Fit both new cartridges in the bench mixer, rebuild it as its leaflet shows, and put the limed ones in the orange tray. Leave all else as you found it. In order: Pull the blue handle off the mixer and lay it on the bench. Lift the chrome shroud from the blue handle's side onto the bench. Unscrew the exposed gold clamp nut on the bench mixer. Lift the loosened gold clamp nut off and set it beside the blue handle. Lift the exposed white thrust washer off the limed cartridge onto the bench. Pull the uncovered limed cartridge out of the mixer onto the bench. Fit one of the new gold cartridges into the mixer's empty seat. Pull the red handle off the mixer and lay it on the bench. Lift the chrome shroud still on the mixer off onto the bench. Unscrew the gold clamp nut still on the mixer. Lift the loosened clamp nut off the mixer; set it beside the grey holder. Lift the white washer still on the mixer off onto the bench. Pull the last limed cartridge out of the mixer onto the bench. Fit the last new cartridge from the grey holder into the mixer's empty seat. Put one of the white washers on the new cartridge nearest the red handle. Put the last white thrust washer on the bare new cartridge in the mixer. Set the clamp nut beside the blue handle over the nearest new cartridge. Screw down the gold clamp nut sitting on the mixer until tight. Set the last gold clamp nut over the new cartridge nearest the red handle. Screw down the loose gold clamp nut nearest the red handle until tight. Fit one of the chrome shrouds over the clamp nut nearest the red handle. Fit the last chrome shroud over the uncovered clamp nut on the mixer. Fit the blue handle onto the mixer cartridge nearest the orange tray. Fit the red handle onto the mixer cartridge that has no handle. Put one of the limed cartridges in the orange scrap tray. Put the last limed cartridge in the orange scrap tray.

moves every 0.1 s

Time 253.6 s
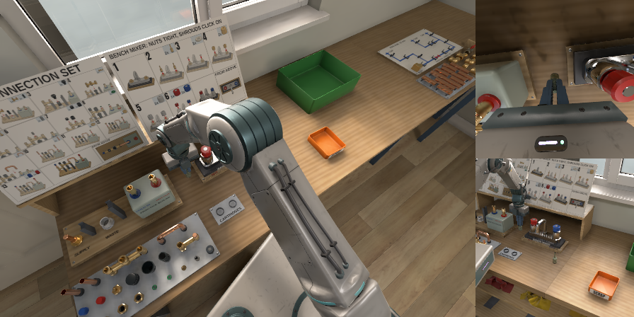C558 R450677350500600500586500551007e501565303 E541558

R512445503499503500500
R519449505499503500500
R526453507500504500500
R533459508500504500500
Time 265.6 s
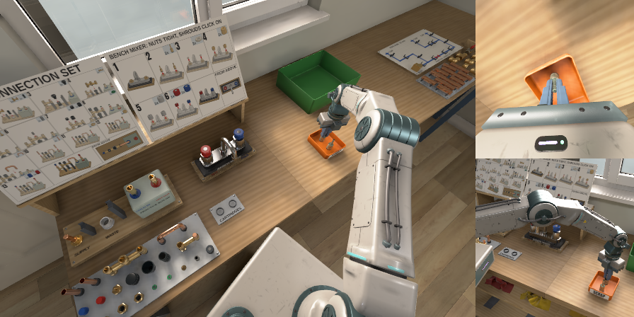C558 R595689399500600500599500515007e577591322 E541558

hold
hold
hold
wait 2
R500500500500500500519
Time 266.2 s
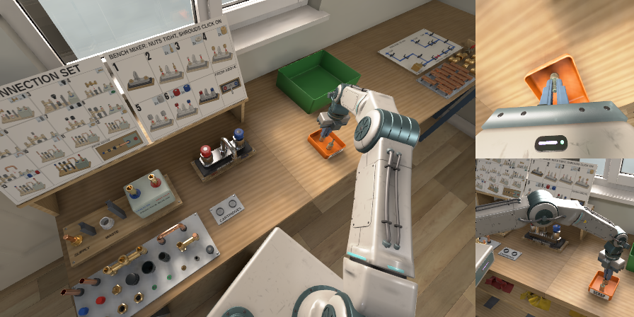C558 R595689399500600500599500515007e577591322 E541558

hold
hold
R500499499
R500493499
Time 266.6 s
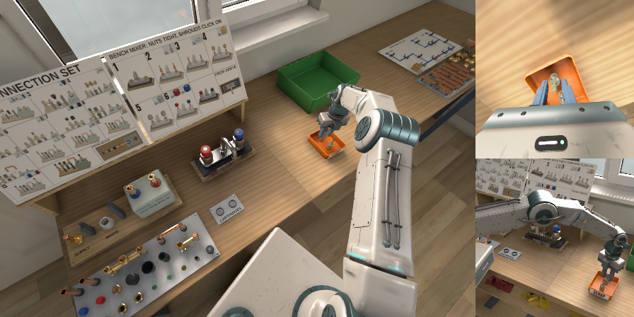C558 R594689399500600500599500515026e577591322 E541558

R500477500
R500461500
R500449500
R501445500
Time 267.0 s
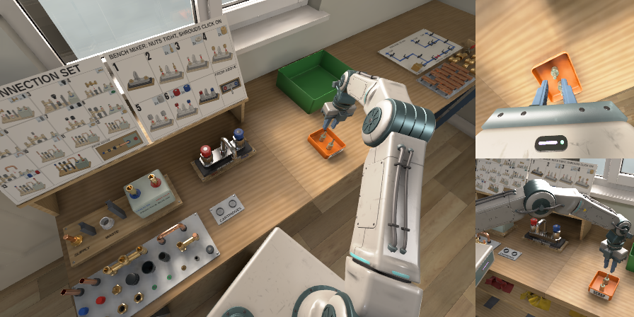C558 R594672399500600500599500515026e577582320 E541558

R501443500
R500448500
R500459500
R500474500
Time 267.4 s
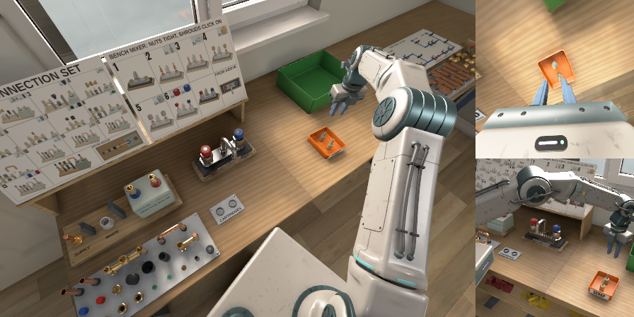C558 R595653399500600500599500515026e576572316 E541558

R500488500
R500496500
hold
hold
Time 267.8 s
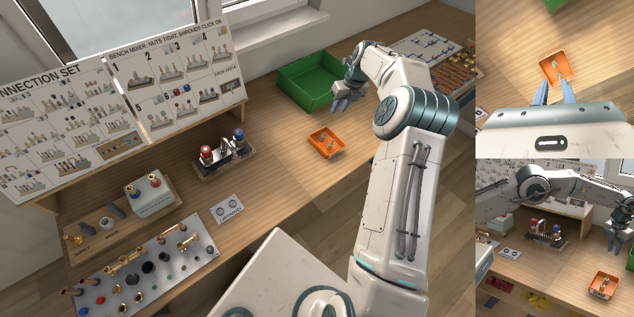C558 R595651399500600500599500515026e575571316 E541558

hold
hold
hold
hold
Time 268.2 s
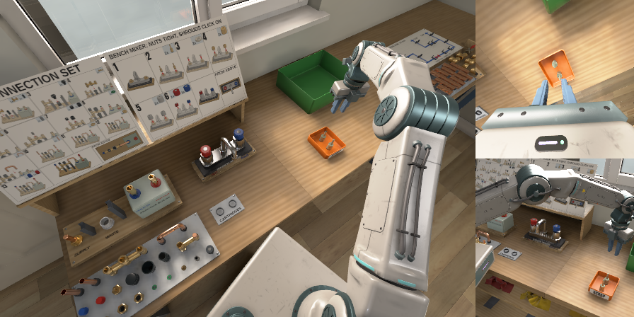C558 R595651399500600500599500515026e575571316 E541558

hold
hold
hold
hold
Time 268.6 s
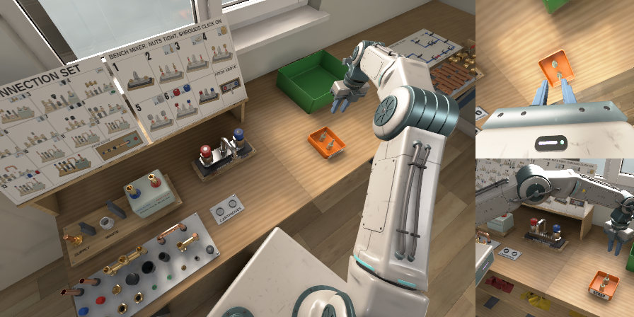C558 R595651399500600500599500515026e575571316 E541558

done
